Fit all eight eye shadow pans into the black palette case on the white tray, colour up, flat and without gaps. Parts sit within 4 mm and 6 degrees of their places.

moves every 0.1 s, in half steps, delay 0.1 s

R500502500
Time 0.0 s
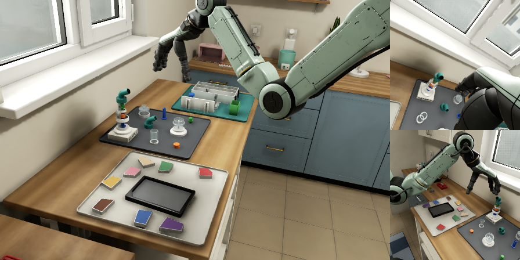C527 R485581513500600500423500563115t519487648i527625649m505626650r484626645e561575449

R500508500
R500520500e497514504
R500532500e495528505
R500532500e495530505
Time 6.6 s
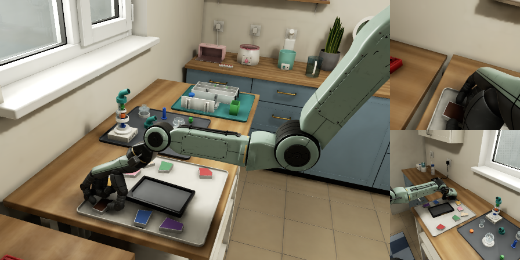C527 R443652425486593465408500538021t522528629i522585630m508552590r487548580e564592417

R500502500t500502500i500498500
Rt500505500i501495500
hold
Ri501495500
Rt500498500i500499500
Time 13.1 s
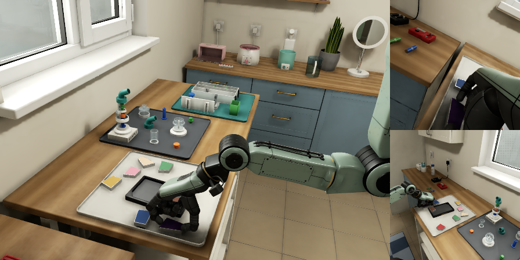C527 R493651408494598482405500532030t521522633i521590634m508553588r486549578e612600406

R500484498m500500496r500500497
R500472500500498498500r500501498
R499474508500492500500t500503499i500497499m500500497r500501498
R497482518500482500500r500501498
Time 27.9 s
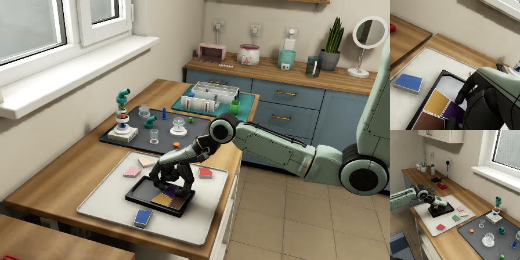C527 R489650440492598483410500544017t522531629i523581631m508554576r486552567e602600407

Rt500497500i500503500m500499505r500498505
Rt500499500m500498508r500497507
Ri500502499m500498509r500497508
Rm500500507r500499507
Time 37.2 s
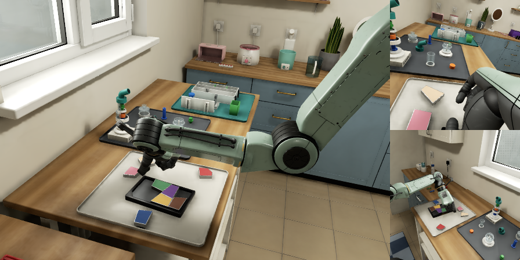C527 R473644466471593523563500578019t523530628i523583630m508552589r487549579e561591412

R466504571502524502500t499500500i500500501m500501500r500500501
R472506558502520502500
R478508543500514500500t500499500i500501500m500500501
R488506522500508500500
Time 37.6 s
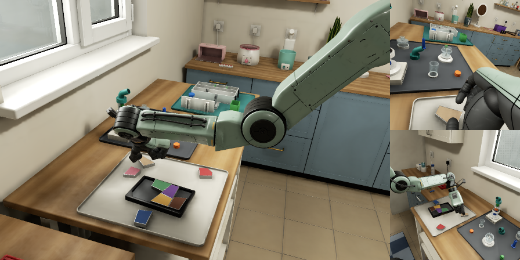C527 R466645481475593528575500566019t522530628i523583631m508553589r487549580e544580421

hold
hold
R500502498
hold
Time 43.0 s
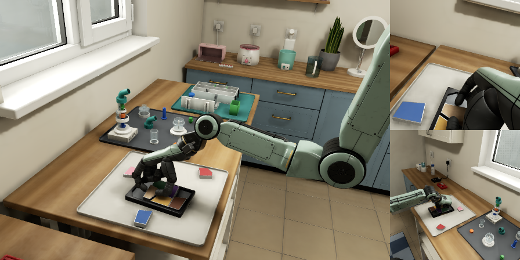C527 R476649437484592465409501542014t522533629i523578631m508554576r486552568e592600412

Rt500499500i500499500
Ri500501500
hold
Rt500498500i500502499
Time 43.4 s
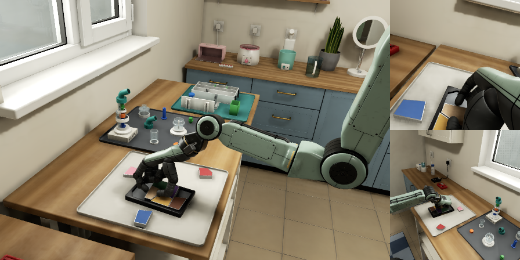C527 R477649437484592465409500542015t522532629i523578631m508554576r486552568e593600412

Rt500497501i500502500
Rt500496500i500503500
hold
hold
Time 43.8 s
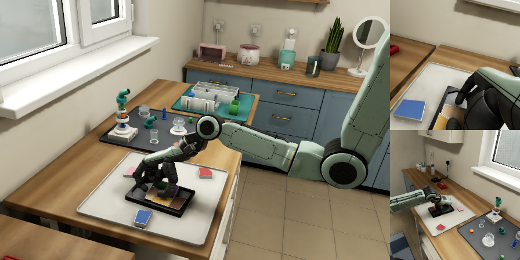C527 R477649437484592465409500542019t522530629i523581631m508554576r486552568e593600412

R500500500
R500492500
R500482500i499501500m500499504r500498504
R493480470507490497500t500499500i499503500m500498508r500499506
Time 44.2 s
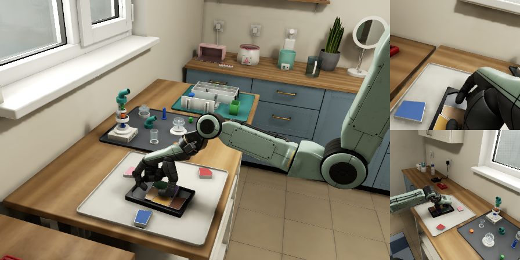C527 R477648437484592465409500542021t522528629i523582631m508554576r487551568e593600412

R484484428517476495500m500498509r500499506
R478494403524468492500m500500507r500499507
R479504399526466492500m500501505
R486506429517476497500m500501504r500499504
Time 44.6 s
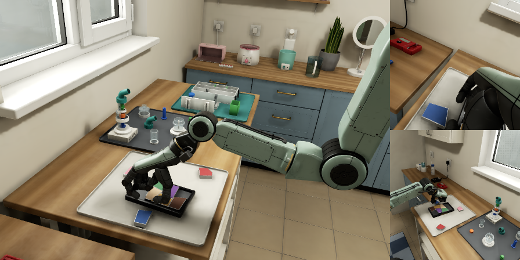C527 R474645421494597477403500524022t522527629i522585631m508552586r487549576e591599411

R495504471506490499500r500499502
hold
Rr500500501
hold
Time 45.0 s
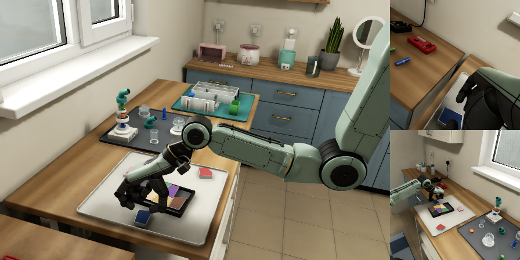C527 R473645415497598482401500517023t522527629i522585631m508553589r487548579e589599409

R500518500
R502538500
R502540502
R500524502t500501500i500499500
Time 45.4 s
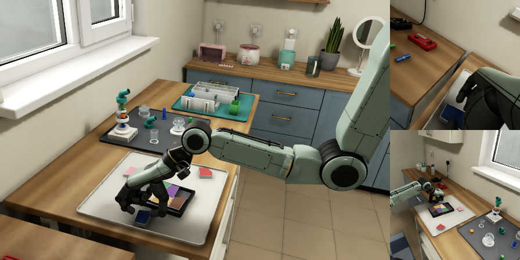C527 R473650415497598482401500517023t522527629i522585631m508553589r487548580e590599409

R500510500t500504500i500496500
Rt500505500i501495500
Ri501495500
Ri501495500
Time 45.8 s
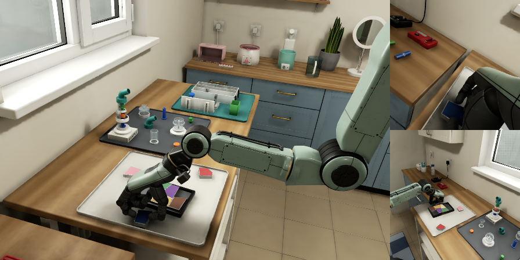C527 R473652415497598482401500517017t522531629i523581631m508553589r487548580e590599409

Rt500499499i500498499
Rt501503498i501495498m500500497r500500497
Rt501506497i501493496m500500496r500500496
Ri501494497
R500492500t500508497i501491497m500500496r500500497
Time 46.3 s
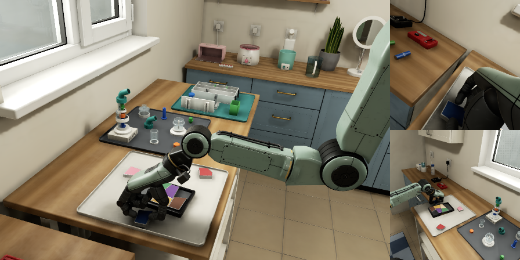C527 R473652415497598482401500517017t523530629i523580631m508553587r487549577e590599409

R500474500i501491497m500500496r500500497
R503468509500494500500m500500496r500500497
R507478519500488500500m500500496r500501497
R516488539498476500500m500500496r500501497
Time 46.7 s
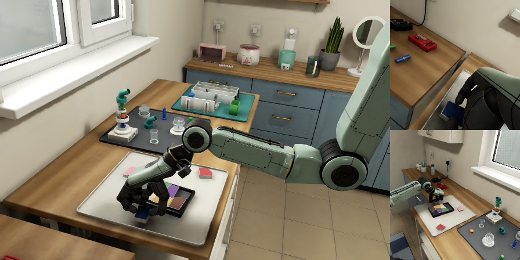C527 R473648415497598482401500516017t523530629i523580631m508553582r487549574e590599410

R524494559498464500500
R528496574500458500500m500501497r500501497
R529500578500454500500
R531500580500450498500
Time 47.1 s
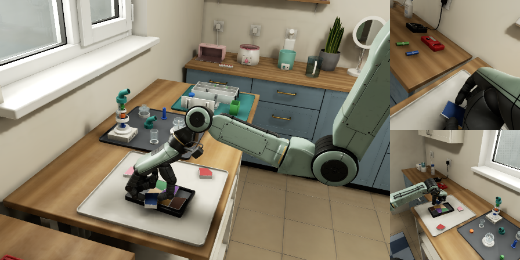C527 R478645428501598481400500490017t523530629i523580631m508553578r487550570e586599414

R535502583500448498500m500500499r500501498
R536502589500446498500
R537502592500446498500
R536504587500446498500
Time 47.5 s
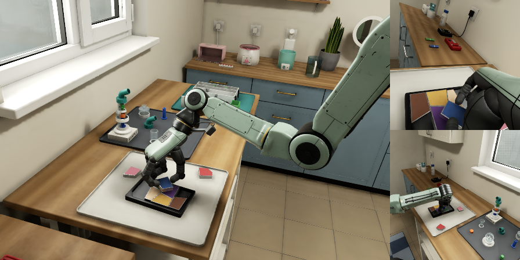C527 R486645446508598483412499452018t523530629i523580631m508554576r487551567e576595426

R535510581500450498500
R529514570502458498500
R520518550503470496500
R511520528501482496500
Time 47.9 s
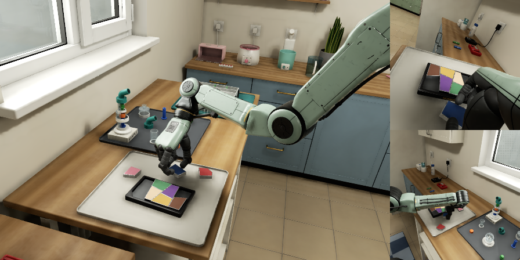C527 R494646464513598487436499423017t523530629i523580631m508554576r487551567e566587441

R504522511500492498500
R502522502
R500516500
R498510500t500505498i501494497
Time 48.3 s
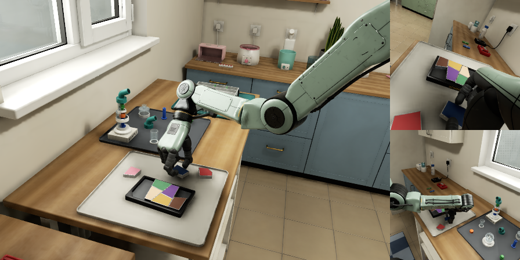C527 R496651468516598488442500418017t523530629i523580631m508554576r487551567e562584445

Rt500501500i500499500
Rt500499500i500501500
hold
Rt500498500i500502500
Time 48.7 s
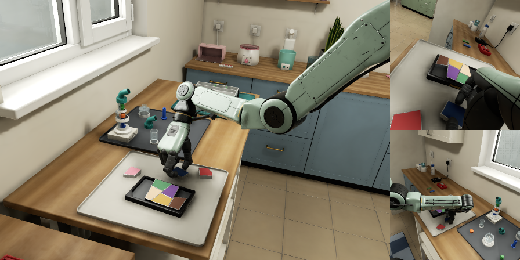C527 R496652468516598489442500418018t523530629i523581631m508554576r487551567e562584445

Rt500497500i500504500m500499506r500498505
Rt500498500m500498509r500498506
Ri500502499m500498509r500500508
Rm500500507r500499507
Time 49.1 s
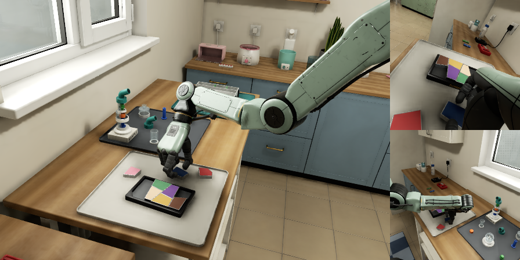C527 R496652468516598489442500418022t523527629i523584631m508552581r487549571e562584445

R500500500m500501505r500499506
R500498500
hold
Rr500500501
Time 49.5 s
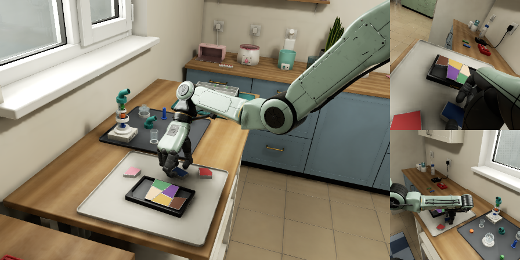C527 R496651468516598489442500418022t523527629i523585630m508552589r487548579e562584445

hold
hold
R500490500
R500480502t500499499i500501500
R492476501500508500500
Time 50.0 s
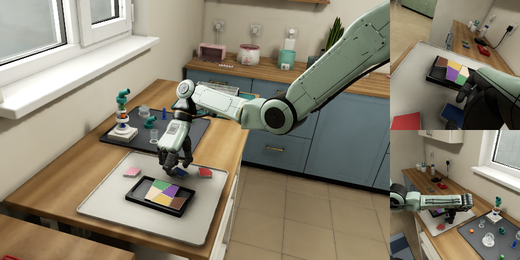C527 R496649468516598489442500418022t523527629i523585630m508553589r487548580e562584445

R480476499498520498500
R464484498497536495500
R449490499495550495500
R441496500493560495500
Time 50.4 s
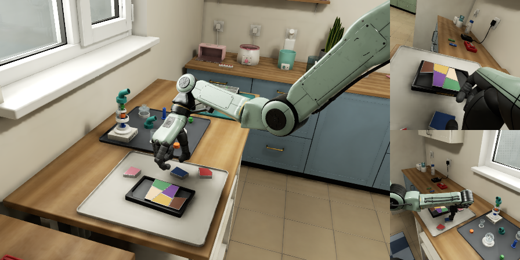C527 R490644468515598484427500432024t523526628i523586630m508553589r487548580e563585444

R439502500492564497500
R438504497492566499500
R438502497492568499500
R438502497492568501500
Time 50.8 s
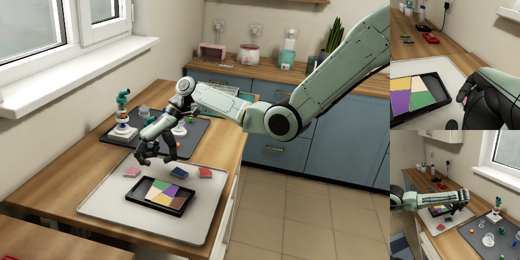C527 R476644467508596472403501475024t523526628i523586630m508553589r487548580e564586441

R438504497491566503500
R442506496493562503500
R450508498493554503500
R464510498495540503500
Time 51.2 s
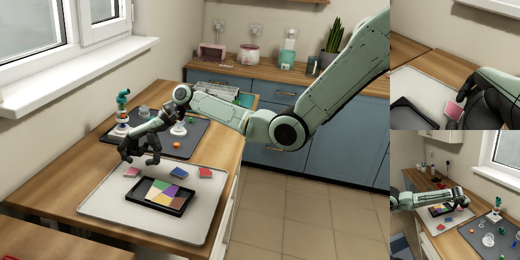C527 R462644466492593465403501523024t523526628i523586630m508553589r487548580e566590434

R478510498500526502500
R490508498500512502500
hold
hold
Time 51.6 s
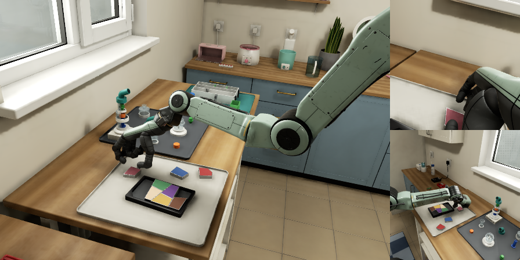C527 R457645466486593465408500538024t523526628i523586630m508553589r487548580e567591431

hold
hold
R500524502500502500500
R502542502
R502534502
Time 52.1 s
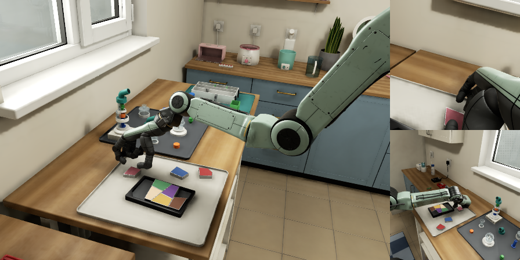C527 R457647466485593465408500539024t523526628i523586630m508553589r487548580e567591431

R500518502
hold
hold
Rt500501500i500498500
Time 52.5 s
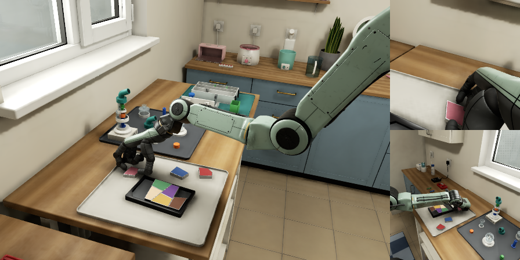C527 R458652466485593465408500539024t523526628i523586630m508553589r487548580e567590431

Rt500505500i500495500
hold
Ri500495500
Rt500498500i500499500
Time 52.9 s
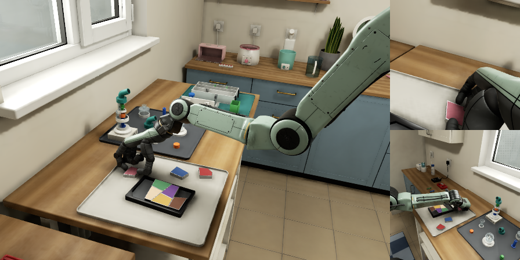C527 R458652466485593465408500539019t523529628i523582630m508553589r487548580e567591431

Rt500501499i501497498m500500499r500500499
Rt500504498i501495497m500500496r500500496
Rt500507498i501494497
R500500500i501493498m500500496r500500496
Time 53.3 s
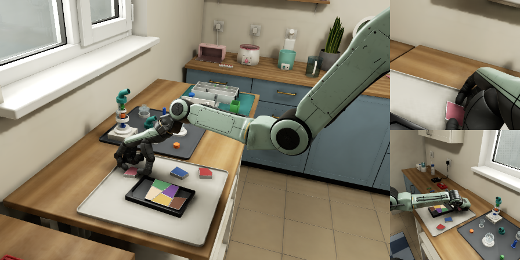C527 R458652466485593465408500539019t523529628i523581630m508553588r487549578e567591431

R500484500i501492497m500500496r500500497
R500470498m500500496r500500497
R512472492t500506498m500500496r500501497
R527482484
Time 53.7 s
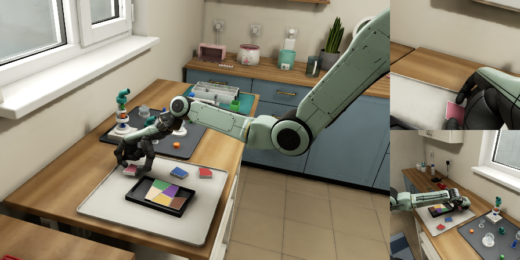C527 R458648466485593465408500539018t523530629i523582630m508553582r487549574e567591431

R547490472500498500500m500500496r500501497
R566496458500496500500
R579500451m500501497r500501497
R586502448500496500500
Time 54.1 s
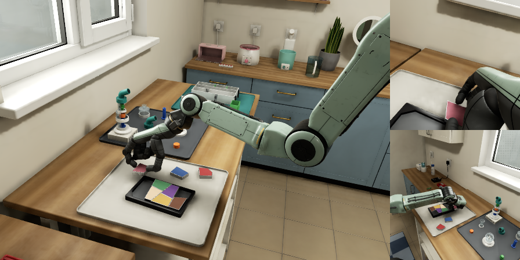C527 R468645460485593466408500538018t523530629i523581630m508553578r487550570e577595424

R589504444
R586504446498496498500r500501499
R582504449498496498500
R571506455498496500500
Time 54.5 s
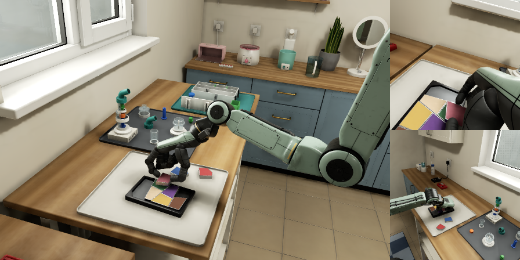C527 R487645448486593466407499536019t523530629i523581630m508554576r487551568e596600412

R552508468
R532506481
R514504490
hold
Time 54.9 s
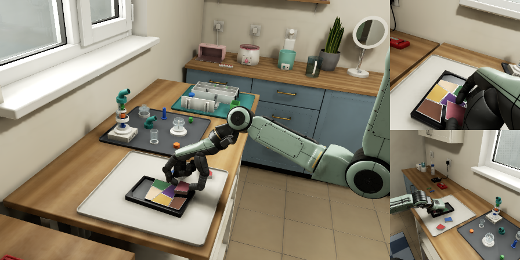C527 R499645441486593466406499535019t523530629i523581630m508554576r487551568e607600404

hold
hold
R500510500498498500500
R500516500
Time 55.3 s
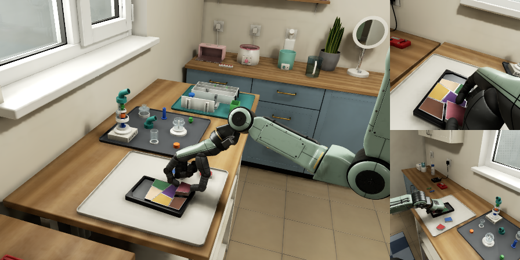C527 R500645440487593465406500535019t523530629i523581630m508554576r487551568e607600404

R496514499500498500500
R492508499
hold
R498504500
